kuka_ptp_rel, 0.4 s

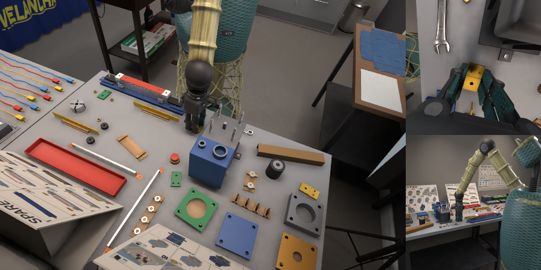R joints 146 -7 -7 116 19 -31 -66, 660 -235 19, 0 0 -100, 75 -66 0, 32. Torso joints 550. Base. Camera 1212 -364 668, -60 18 -78, 19 98 8

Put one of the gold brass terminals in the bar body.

PTP_REL {A1 4.66, A2 1.52, A3 -2.12, A4 1.91, A5 -2.20, A6 -2.81, A7 -1.05}
GRIP(0.0)
